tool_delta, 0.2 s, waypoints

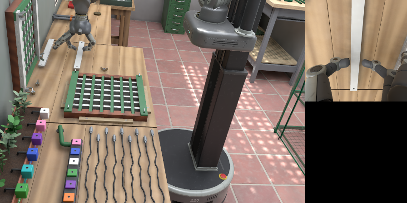R -299 781 1663, -3 100 -1, -99 -3 -10, 30, tips 0 -28 158, 30 125 157, 0 25 160, -30 125 157. Base. Camera 1600, 7 54 84, 99 -13 0

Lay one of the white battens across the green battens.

R501499500499499500499t500500500i500500500m500500500r500500500 B500500500
